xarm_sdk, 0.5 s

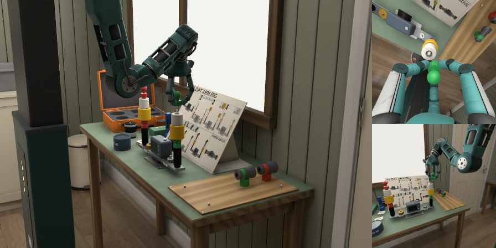R 380 95 282, 2 0 -100, -2 -100 0, 22, tips 0 -19 151, 17 10 151, -17 10 151. Base. Camera -345 -1297 635, 46 85 -27, 88 -48 0
arm.set_servo_cartesian([379.6, 95.1, 281.8, -179.9, -0.9, -1.1])
arm.set_gripper_position(127)
arm.move_thumb(0.0, -18.9, 151.3)
arm.move_index(16.7, 9.7, 151.3)
arm.move_middle(-17.0, 9.8, 151.3)
base.move(0.0, 0.0, 0.0)

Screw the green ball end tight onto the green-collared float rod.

arm.set_servo_cartesian([386.8, 113.6, 286.8, -179.6, 0.1, 1.3])
arm.set_gripper_position(44)
arm.move_thumb(0.0, -7.3, 145.6)
arm.move_index(2.9, 0.8, 143.5)
arm.move_middle(-4.0, 1.8, 145.3)
base.move(-0.1, 0.0, 0.0)
